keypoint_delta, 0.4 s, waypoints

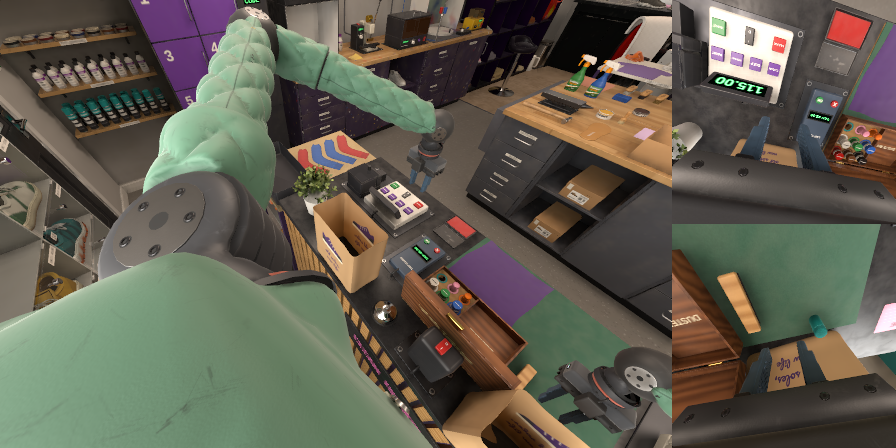R 498 707 35, -29 94 -18, 55 1 -84, 36. L 277 560 639, 0 100 0, 57 0 -82, 40. Base. Head 55 50. Camera 1693, -1 77 64, 100 1 0

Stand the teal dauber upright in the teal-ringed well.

R515522435500500499500500499 L500500500 B500500500
